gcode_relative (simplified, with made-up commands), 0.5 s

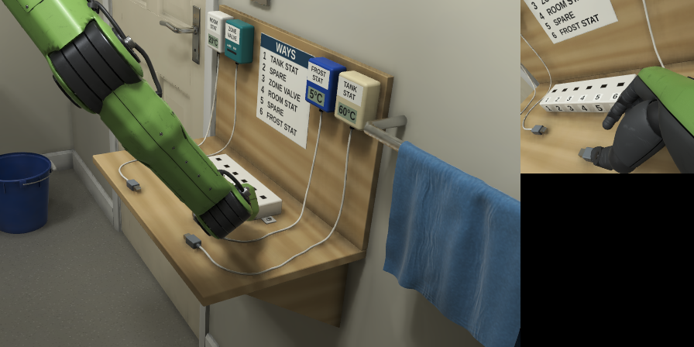R 248 -497 69, 54 65 -54, 75 -66 -5, 14, tips 15 26 124, 15 67 125, 6 44 74, -10 40 66. Camera -736 -755 621, 89 16 -43, 20 -98 6

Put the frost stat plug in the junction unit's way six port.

G91 G1 X19.7 Y17.6 Z-24.2 A-3.0 B1.3 C-2.7 S13.9
